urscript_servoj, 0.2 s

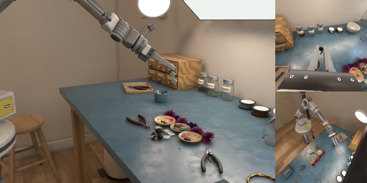R joints -53 42 -8 89 -97 16 -64, 571 483 148, 75 32 -57, 39 -92 0, 14. Torso joints 185. Camera 746 -500 329, -29 92 -27, 95 30 -1
servoj([-0.9282, 0.7414, -0.1402, 1.5474, -1.6975, 0.2859, -1.1094])
rq_move(211)
set_torso([0.185])

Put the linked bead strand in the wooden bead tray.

servoj([-1.0128, 0.7227, -0.1111, 1.5762, -1.6403, 0.3663, -1.1245])
rq_move(255)
